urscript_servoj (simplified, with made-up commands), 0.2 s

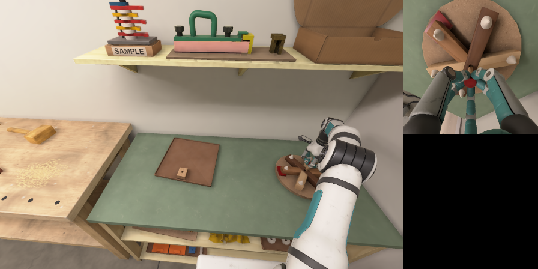R joints 31 58 55 -2 68 69, 658 -370 123, -4 -2 -100, -16 -99 2, 19, tips 0 -15 145, 14 -4 146, 10 14 146, -12 16 147, -18 -5 146. Torso joints 781. Base. Camera 28 191 831, 76 6 -65, 8 -100 0
servoj([0.5439, 1.0095, 0.9611, -0.0357, 1.1951, 1.2063])
rq_move(225)
set_thumb([0.000, -0.015, 0.145])
set_index([0.014, -0.004, 0.146])
set_middle([0.010, 0.014, 0.146])
set_ring([-0.012, 0.016, 0.147])
set_little([-0.018, -0.005, 0.146])
set_torso([0.781])
set_base([0.000, 0.000, 0.0000])

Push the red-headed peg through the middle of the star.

servoj([0.5399, 1.0296, 0.9420, -0.0439, 1.2004, 1.2133])
rq_move(215)
set_thumb([-0.001, 0.013, 0.123])
set_index([-0.024, 0.009, 0.111])
set_middle([-0.014, -0.018, 0.111])
set_ring([0.013, -0.022, 0.107])
set_little([0.022, 0.011, 0.109])
set_base([0.000, 0.000, -0.0001])
